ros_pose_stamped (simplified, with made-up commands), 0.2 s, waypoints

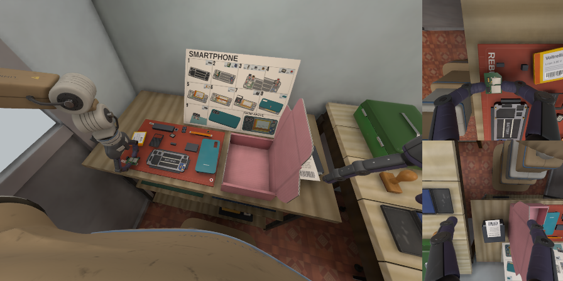R 254 -238 276, 0 0 -100, 0 100 0, 126, tips 0 -74 146, 0 74 147. L 291 382 20, 1 0 -100, 100 7 1, 24, tips 0 22 130, 0 -19 130. Base. Camera 94 19 539, 58 15 -80, 25 -97 0
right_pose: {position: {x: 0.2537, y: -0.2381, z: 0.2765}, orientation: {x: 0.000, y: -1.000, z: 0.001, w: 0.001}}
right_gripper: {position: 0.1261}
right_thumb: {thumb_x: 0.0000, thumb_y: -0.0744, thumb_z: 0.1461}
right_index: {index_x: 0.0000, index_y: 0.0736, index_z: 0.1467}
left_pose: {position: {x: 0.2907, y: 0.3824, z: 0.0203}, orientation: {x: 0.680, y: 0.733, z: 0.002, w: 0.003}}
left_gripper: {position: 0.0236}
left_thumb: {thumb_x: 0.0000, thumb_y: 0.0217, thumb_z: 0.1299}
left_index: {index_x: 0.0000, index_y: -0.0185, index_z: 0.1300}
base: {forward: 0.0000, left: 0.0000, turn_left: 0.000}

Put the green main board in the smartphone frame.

right_pose: {position: {x: 0.2537, y: -0.2383, z: 0.2764}, orientation: {x: 0.000, y: -1.000, z: 0.001, w: 0.001}}
left_pose: {position: {x: 0.2920, y: 0.3801, z: 0.0328}, orientation: {x: 0.661, y: 0.751, z: 0.001, w: 0.003}}
left_gripper: {position: 0.0089}
left_thumb: {thumb_x: 0.0000, thumb_y: 0.0169, thumb_z: 0.1281}
left_index: {index_x: 0.0000, index_y: -0.0110, index_z: 0.1275}
base: {forward: 0.0001, left: -0.0001, turn_left: 0.000}
